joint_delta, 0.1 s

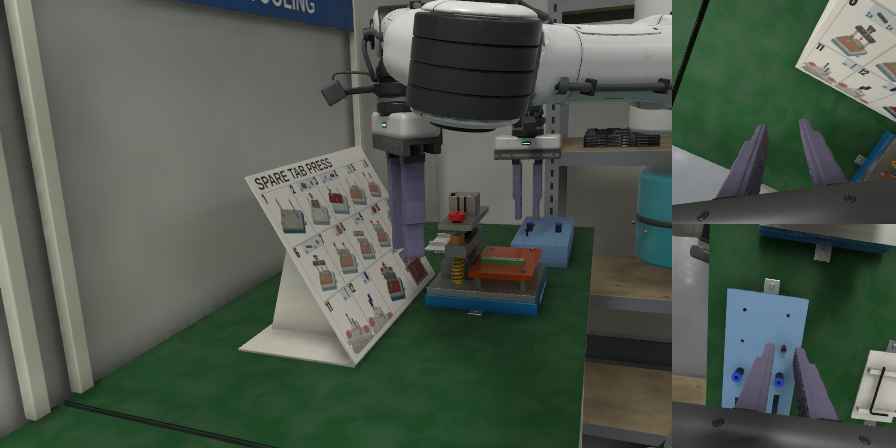R joints 90 64 -95 114 -91 85 -51, 408 -289 95, -1 1 -100, 98 21 0, 24. L joints 92 71 -80 124 97 -99 -78, 360 300 178, 0 0 -100, 75 -67 0, 39. Torso joints 335. Base. Camera -11 934 370, 59 -78 -22, -80 -60 -6

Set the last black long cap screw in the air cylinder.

R499499499498498501497500 B500500500
